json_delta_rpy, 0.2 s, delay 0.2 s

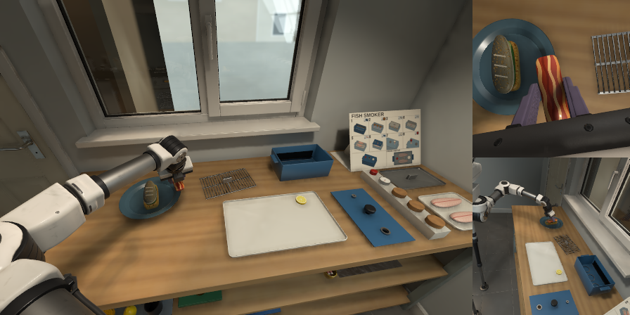R 796 264 133, 43 25 -87, 50 -86 1, 35. Base. Camera 258 4 605, 83 4 -56, 5 -100 0

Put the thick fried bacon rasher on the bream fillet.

{"arm": {"position": {"x": 5.4, "y": 44.0, "z": -11.3}, "rotation": {"roll": 0.4, "pitch": 0.3, "yaw": -1.6}, "grip": 0.30}}
